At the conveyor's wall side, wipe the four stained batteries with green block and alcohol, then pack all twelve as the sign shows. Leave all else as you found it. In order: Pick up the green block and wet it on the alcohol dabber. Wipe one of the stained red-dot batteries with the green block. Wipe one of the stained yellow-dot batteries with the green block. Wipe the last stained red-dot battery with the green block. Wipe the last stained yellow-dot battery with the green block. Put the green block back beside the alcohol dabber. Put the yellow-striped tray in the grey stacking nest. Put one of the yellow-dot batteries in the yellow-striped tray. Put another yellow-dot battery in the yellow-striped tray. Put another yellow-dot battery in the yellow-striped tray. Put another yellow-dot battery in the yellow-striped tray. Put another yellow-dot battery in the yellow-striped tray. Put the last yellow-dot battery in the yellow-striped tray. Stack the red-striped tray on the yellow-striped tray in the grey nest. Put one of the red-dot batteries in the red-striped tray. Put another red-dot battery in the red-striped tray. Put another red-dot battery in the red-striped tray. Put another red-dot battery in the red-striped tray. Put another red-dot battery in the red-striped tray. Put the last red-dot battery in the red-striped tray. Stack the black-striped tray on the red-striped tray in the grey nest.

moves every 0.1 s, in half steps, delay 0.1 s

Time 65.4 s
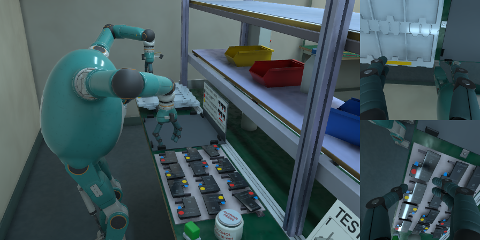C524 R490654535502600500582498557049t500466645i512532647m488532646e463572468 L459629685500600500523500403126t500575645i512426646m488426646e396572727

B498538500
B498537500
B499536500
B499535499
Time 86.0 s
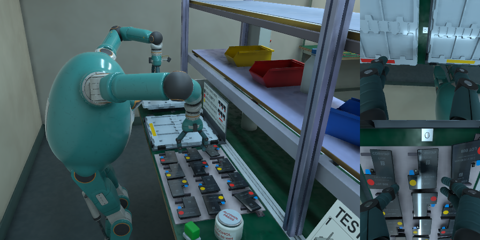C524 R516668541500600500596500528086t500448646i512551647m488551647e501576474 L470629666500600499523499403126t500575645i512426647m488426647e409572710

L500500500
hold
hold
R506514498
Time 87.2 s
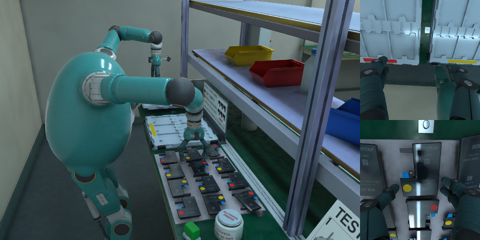C524 R518677540501600501596499529086t500448646i512551647m488551647e503581475 L470629667500600500523500403126t500575645i512426647m488426647e408572710

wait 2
Rt500506500i500496500m500495500
hold
Ri500496500
Ri500495500m500495500
Rm500495500
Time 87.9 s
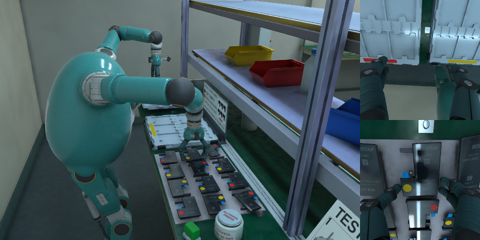C524 R518677540501600501596499529077t500453646i512548647m488547647e503581475 L470629667500600500523500403126t500575645i512426647m488426647e408572710

Rt500501500i500495500m500495500
Rt500502500i500495500m500495500
Rt500499500i500495500m500501500
Rt500501500i500499500m500499500
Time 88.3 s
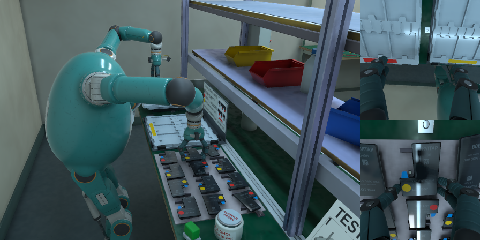C524 R518677540501600501596499529073t500453646i512543647m488543647e503581475 L470629667500600500523500403126t500575645i512426647m488426647e408572710

Rt500505500i500498500m500497500
Rt500509500i500496500m500494500
Rt500510499i500494499m500493499
hold
Rt500510499i500492499m500492499
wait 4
R500490500
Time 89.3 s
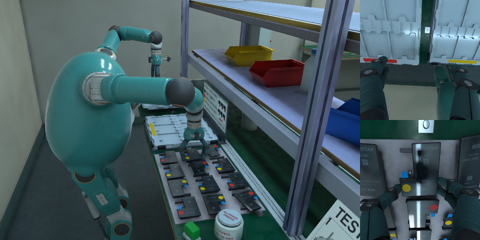C524 R518677540501600501596499529070t500454645i512542646m488542646e503581475 L470629667500600500523500403126t500575645i512426647m488426647e408572710

R500474500
R500460506
R499454520
R498464546
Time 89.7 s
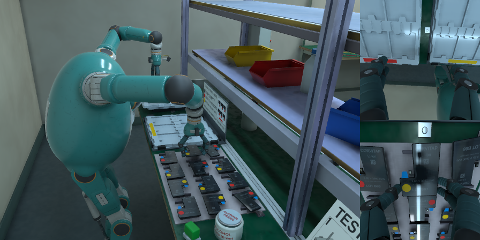C524 R518671541501600501596499529070t500454645i512542646m488542646e502579474 L470629667500600500523500403126t500575645i512426647m488426647e408572710

R501482581500502500500e535494568
R502496606e545502596
R501498620499502498500e543508608
R500500622500502500500e537514612
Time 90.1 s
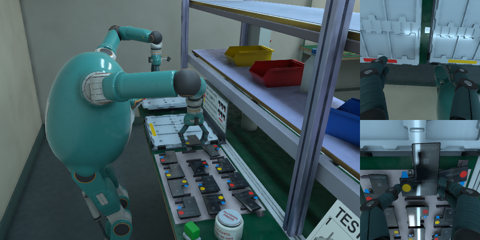C524 R518668559501600501596499528070t500454645i512542646m488542646e508577487 L470629667500600500523500403126t500575645i512426647m488426647e408572710

R500498622502502499500e526512612
R500500622502502499500e518514613
R500500622500502500500e508516615
R500500622500504500500e499518614
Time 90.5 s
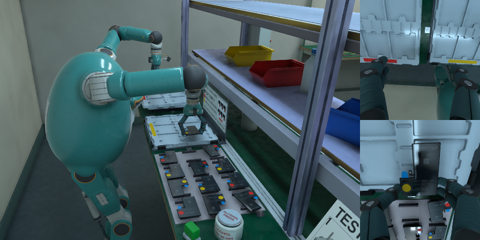C524 R517668586501600500596499526070t500454645i512542646m488542646e514580512 L470629667500600500523500403126t500575645i512426647m488426647e409572710

R500496624e490518613
R500500622501502497500e483522613
R500498622e473524613
R500498624502502499500e461526616
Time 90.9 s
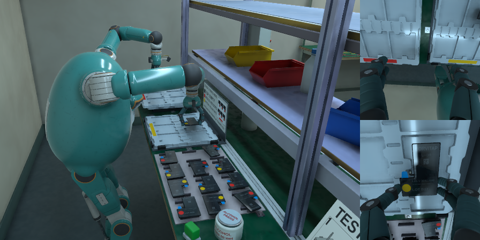C524 R516668612501600500597499524070t500454645i512542646m488542646e512585537 L470629667500600500523500403126t500575645i512426647m488426647e409572710

R500498624502502499500e445528620
R500504605500502494500
R500510577496502489500
R502516544492502486500
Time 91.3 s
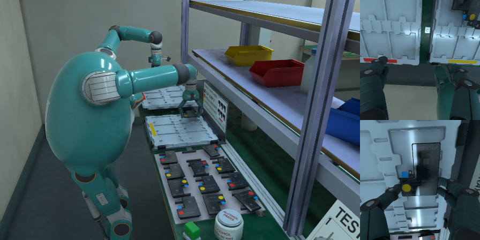C524 R516668636503600499597497523070t500454645i512542646m488542646e501591562 L470629667500600500523500403126t500575645i512426647m488426647e408572710

R501514519492500486500
R501508504496500489500
R502502499
hold
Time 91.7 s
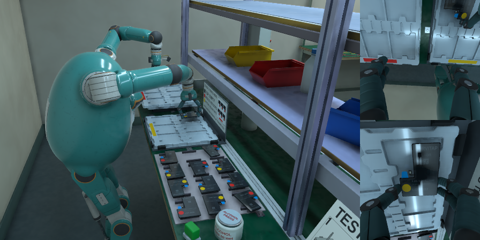C524 R516671640511599494597491523070t500454645i512542646m488542646e493594572 L470629667500600500523500403126t500575645i512426647m488426647e408572710

hold
hold
R500500500
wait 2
R497508503501498502500
R496516506
R496518506503498501500
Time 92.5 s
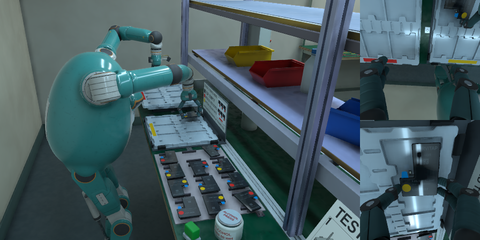C524 R516671640511599495597491523070t500454645i512542646m488542646e493594572 L470629667500600500523500403126t500575645i512426647m488426647e408572710

R495516504503498501500
R496514501
R498512501
R501508502
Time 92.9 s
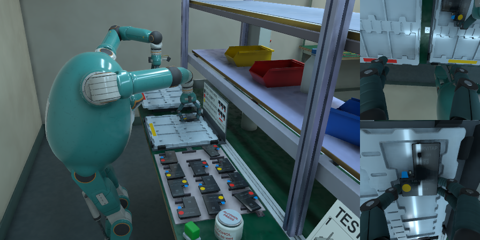C524 R515675641510599496597491524070t500454645i512542646m488542646e493597572 L470629667500600500523500403126t500575645i512426647m488426647e408572710

hold
R499502503
hold
hold
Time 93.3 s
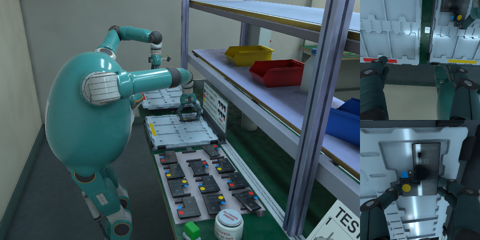C524 R515676641510599496597492524070t500454645i512542646m488542646e492598573 L470629667500600500523500403126t500575645i512426647m488426647e408572710

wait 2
Rt500508500i500493500
Rt500504500i500497500m500497500
Rt500499500i500501500m500501500
Rt500498500i500502500m500502500
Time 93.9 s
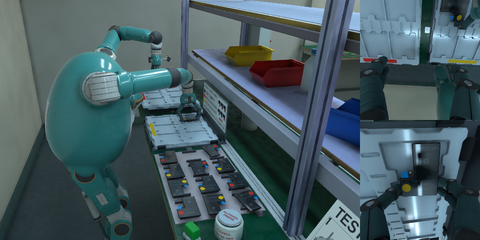C524 R515676641510599496597492524071t500454645i512542647m488542646e492598573 L470629667500600500523500403126t500575645i512426647m488426647e408572710

Rt500497500i500503500m500503500
Rt500496500i500505500m500504500
Rt500493500i500509500m500507500
Rt500493500i500511500
